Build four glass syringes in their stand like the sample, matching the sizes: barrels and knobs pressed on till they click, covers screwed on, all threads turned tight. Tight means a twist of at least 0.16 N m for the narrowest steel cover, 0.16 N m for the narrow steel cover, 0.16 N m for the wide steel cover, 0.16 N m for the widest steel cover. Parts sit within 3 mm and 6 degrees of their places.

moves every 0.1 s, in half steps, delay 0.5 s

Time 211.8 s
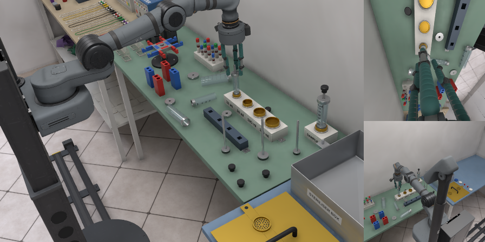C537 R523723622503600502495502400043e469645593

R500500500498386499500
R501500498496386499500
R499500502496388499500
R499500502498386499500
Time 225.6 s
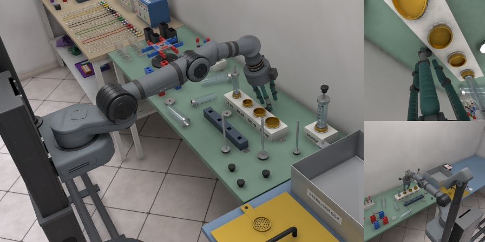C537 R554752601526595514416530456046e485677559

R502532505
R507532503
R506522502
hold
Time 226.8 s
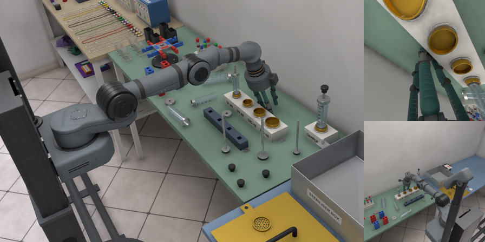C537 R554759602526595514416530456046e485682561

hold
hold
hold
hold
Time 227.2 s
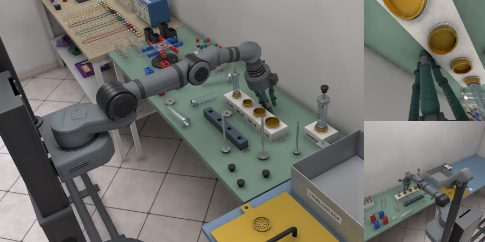C537 R554758602526595514416530456031e485682561

hold
hold
hold
hold
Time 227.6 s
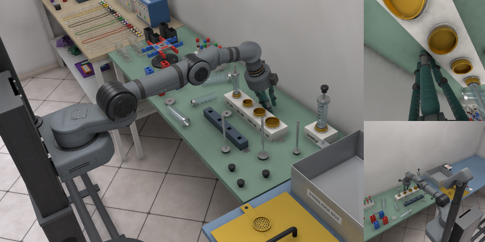C537 R554758602526595514416530456030e485682561

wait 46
R498472499497492501500
R494444498495480502500
R481432495490462505500
R463438490484446507500
R446448485484436507500
R433458480484432509500
R426468475486432509500
R421480476487432510500e475454471
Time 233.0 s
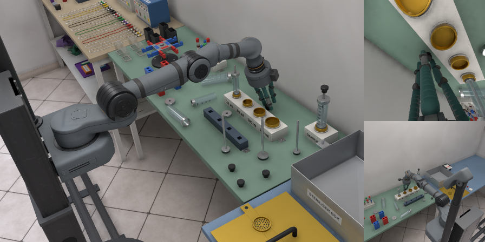C537 R554753602525596514419529449030e485678561

R419490477491432512500
R420494475493432512500
R420500475494432510500
R419504477496430511500
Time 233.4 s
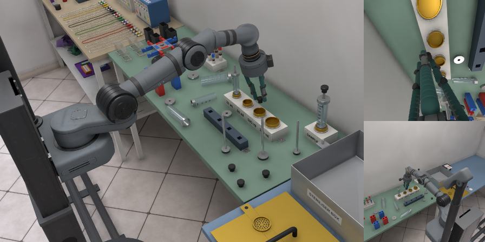C537 R544741599516598512449519416030e483664558

R419508477497430512500
R421510476499432513500
R421512478501432513500
R421514478503432514500
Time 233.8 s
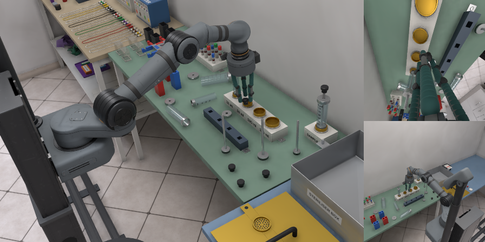C537 R527738593505599510495510401030e477654552

R421518478506432513500e479496483
R421520476508432514500
R423522476509432514500
R429524479510436513500
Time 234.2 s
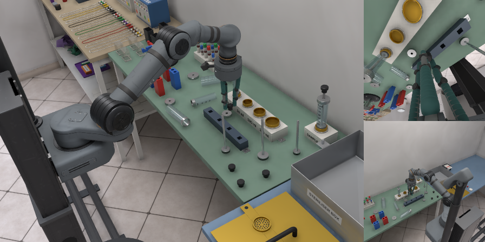C537 R511739588494600507545509411030e472647547

R436526482510442513500
R448528486511450511500
R468536489508464507500
R484540496505478504500
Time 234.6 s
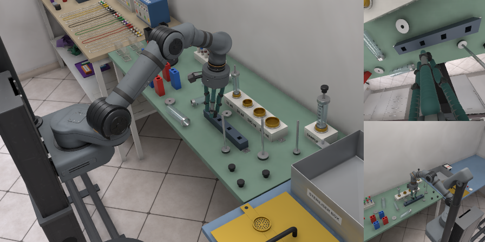C537 R494743582482598504582517445030e467645543

R494526498503490503500
R500508500
hold
R500500500500500500500
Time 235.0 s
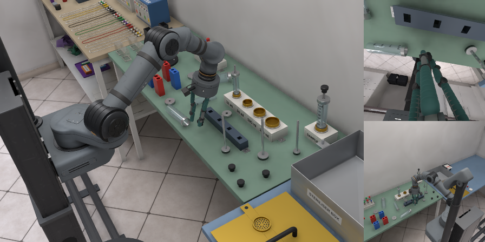C537 R480748578473596502595527486030e464645542

hold
hold
hold
hold
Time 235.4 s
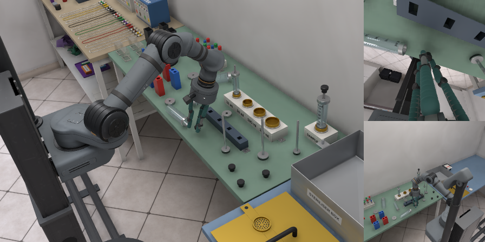C537 R478754577470595501595530496030e466648543

hold
hold
hold
hold
hold
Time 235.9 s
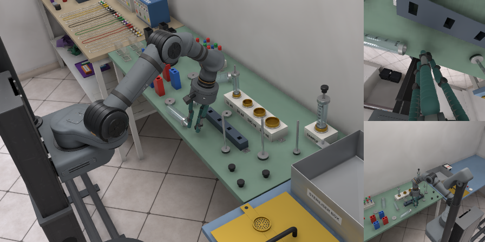C537 R478754577470595501595530496030e466648544

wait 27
R506504502503500499500
R509508504506500496500
R506514502
R500520500
R500522500
R502518501
R500510500
hold
hold
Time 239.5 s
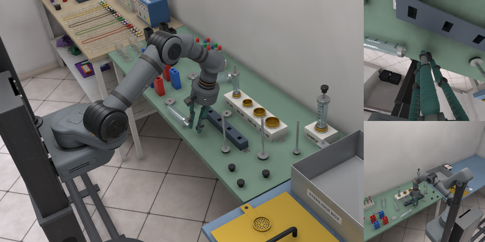C537 R479756578472596504596528497030e466650543

hold
hold
hold
R500504500500500500517
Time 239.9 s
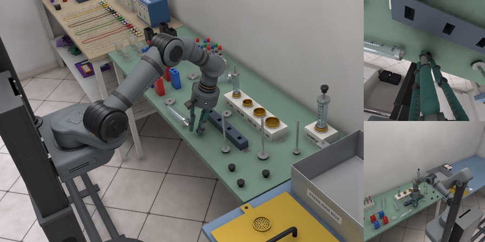C537 R479759578472596504596528497030e467651543

hold
hold
hold
hold
hold
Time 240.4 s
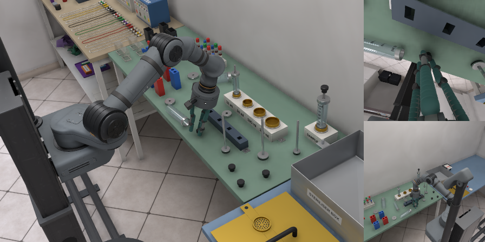C537 R479759578472596504596528497030e467651543

R506476500501500498500
R513456499498500493500
R512460496497500481500
R505474498494500472500
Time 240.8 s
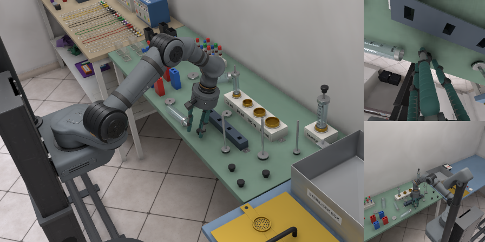C537 R479759578472596504596528497047e467652543

R502480501495500470500e446468494
R503484503495500474500e453478494
R502502501497500481500
R502520501498500489500
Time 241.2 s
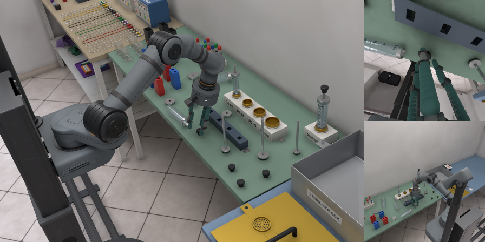C537 R481753577476597504597524497047e463646542

R502520501
hold
hold
hold
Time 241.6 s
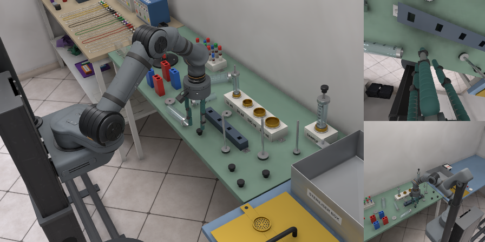C537 R482750578494600501600506496047e455641541

hold
R498510499498500499500
R496520499
R496532500
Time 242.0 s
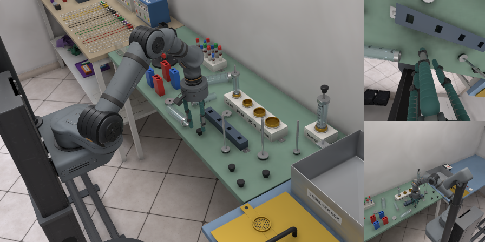C537 R482753578500600500600500496047e453642542

R498534499
R500524500
hold
hold
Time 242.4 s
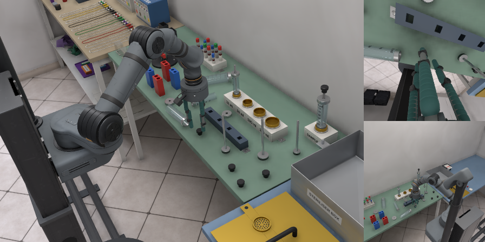C537 R482753578500600500600500496047e453642542

hold
hold
R500500500500500500460
R500500500500500500460
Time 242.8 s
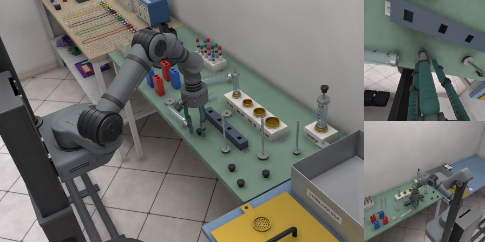C537 R481760578500600499600500496047e454646544

R500500500500500500460
R500500500500500500460
R500500500500500500465
hold
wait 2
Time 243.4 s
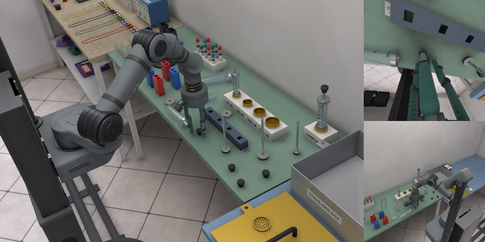C537 R481760578500600500600500496039e454646544

hold
hold
hold
hold
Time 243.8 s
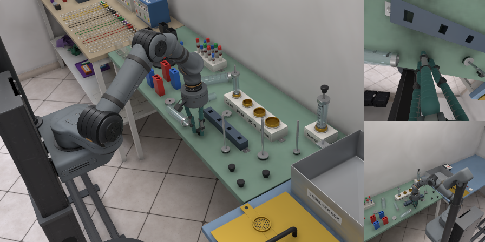C537 R481760578500600500600500496025e454646544

R500480500
R500464500
R500472500
hold
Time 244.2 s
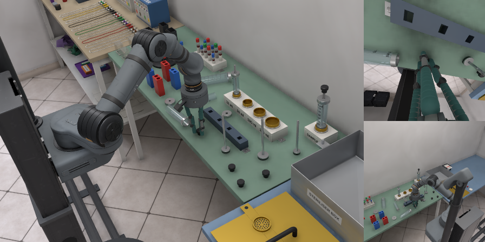C537 R481760578500600500600500496024e454646544

hold
R500500500
hold
hold
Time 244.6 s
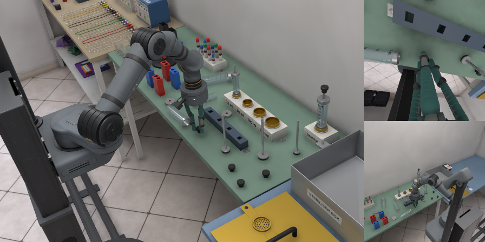C537 R481756578500600500600500496024e454643543

hold
hold
R497498501
hold
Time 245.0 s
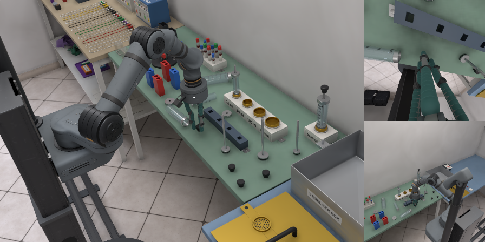C537 R481755578500600500600500496024e453643543

R500500500
hold
R500496500
R500484500e499486497
R500470500e497472497
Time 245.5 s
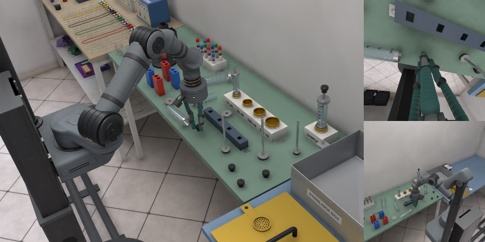C537 R481754578500600500600500496024e453643543

R500458500e497464497
R500462500e499464497
R500466500e500466500
R500470500e500468500
R500470500e500468500
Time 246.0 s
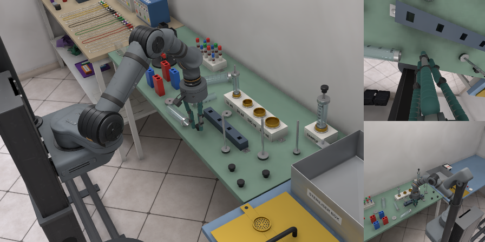C537 R481752578500600500600500496024e453640542

R500466500e500466500
R500466500e500466500
R500468500e500466500
R500468500e500466500
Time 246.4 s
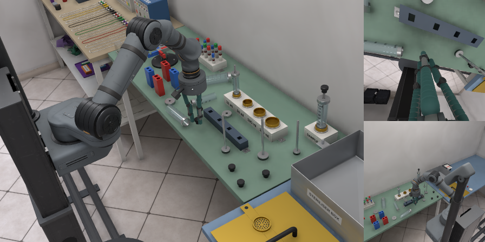C537 R481745578500600500600500496024e453634542

R500466500e500466500
R500468500e500468500
R500480500e504474501
hold
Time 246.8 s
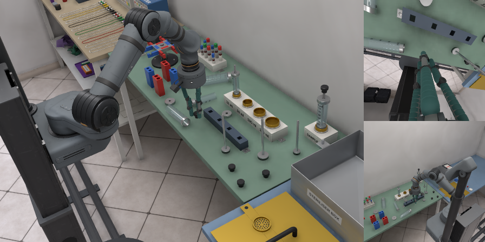C537 R481737578500600500600500496024e453627542

hold
hold
hold
hold
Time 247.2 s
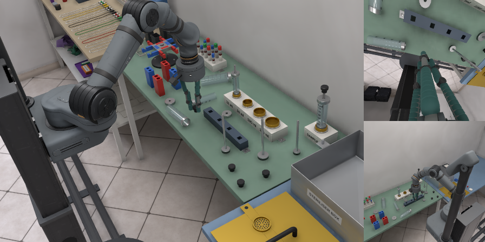C537 R481730578500600500600500496024e453619542

R520488521501510498500
R543478543501520498500
R558466559501528498500
R566458567501534496500
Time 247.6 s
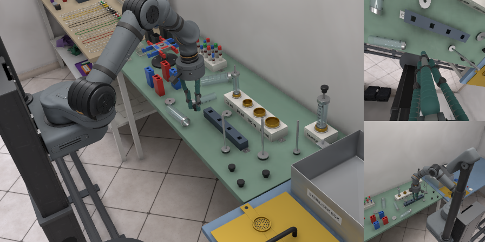C537 R481730578500600500600500496024e453618542

R567450569501536496500
R569448570503536497500
R569448570504538495500
R571450571502538494500
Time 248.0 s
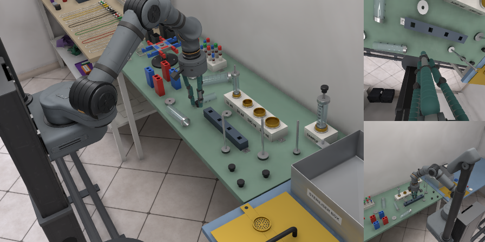C537 R487726584500600500599500486024e457619547

R570452573502536494500
R569456572502534494500
R560468560501530496500
R551480550503524497500
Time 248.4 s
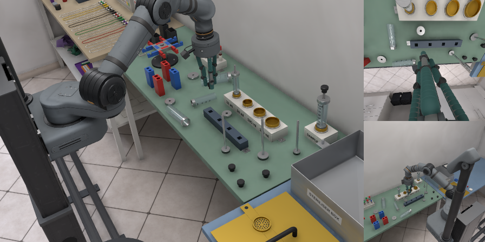C537 R499717597501600501593499463024e463621555

R539498537503520497500
R525522523501514496500
R515532512499508497500
R509518504
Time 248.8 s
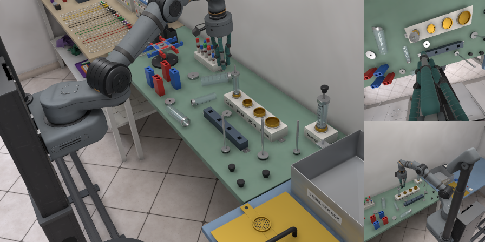C537 R513706613504600502580498439024e470627569

hold
hold
R498500499
hold
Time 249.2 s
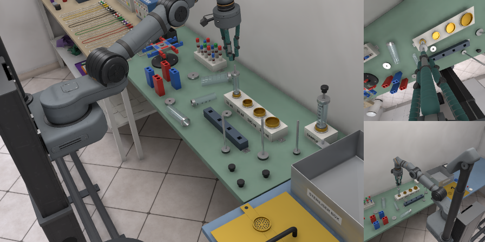C537 R521706622505600503569499428024e473637581

hold
R501504496
R503510493
R504514495
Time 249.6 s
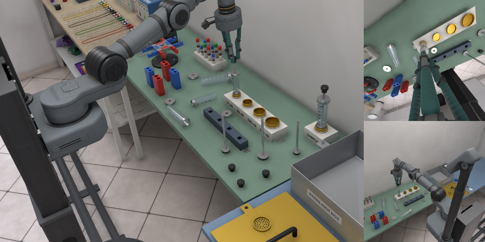C537 R522708622506600503568498427024e473640582

R503514499502500501500e504508489
R500514500e504508489
R500514500
hold
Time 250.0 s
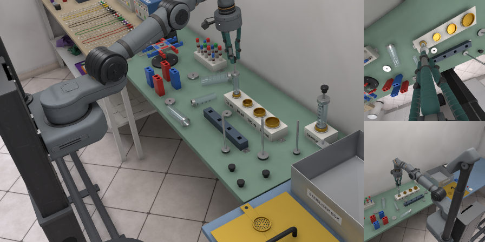C537 R522709622506600502568498427024e473639582

R499502502
hold
hold
hold
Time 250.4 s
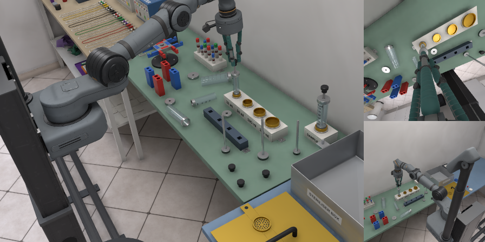C537 R523711621506600503568498427024e474641580

R502510501
R501518503
R501522503
R501528503
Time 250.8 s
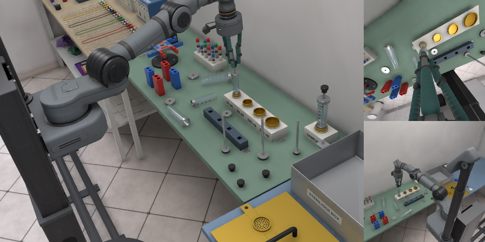C537 R522713621506600503569498427024e474641580

R501530503
R502534501
hold
hold
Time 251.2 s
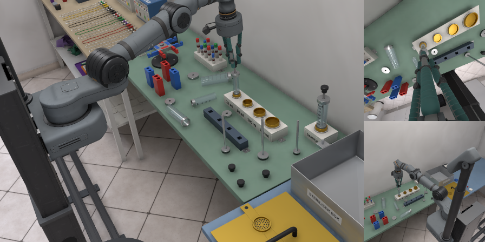C537 R523713621506600504568498427024e474642580

R500534500497500503515
hold
hold
hold
